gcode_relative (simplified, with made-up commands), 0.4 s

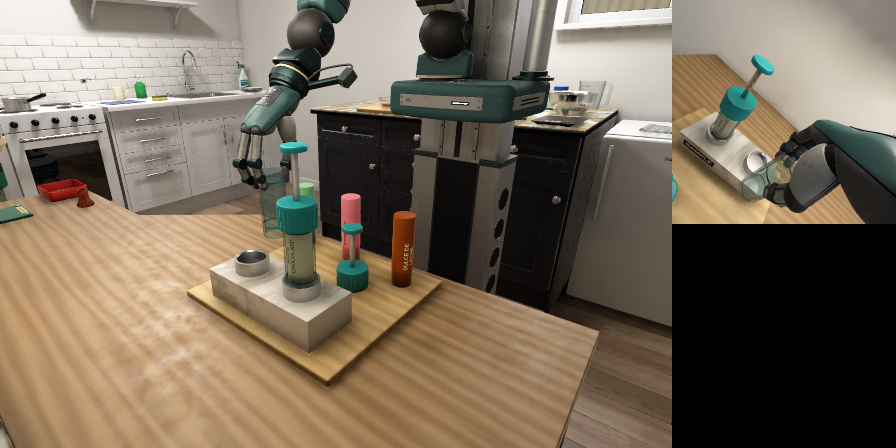R 613 35 196, -1 0 -100, 100 3 -1, 34, tips 15 23 124, 24 71 125, 5 72 125. Base. Camera 976 530 365, -66 -65 -38, -70 72 -2

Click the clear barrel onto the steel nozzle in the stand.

G91 G1 X51.8 Y9.7 Z0.8 A-0.1 B-0.2 C0.8 S18.8
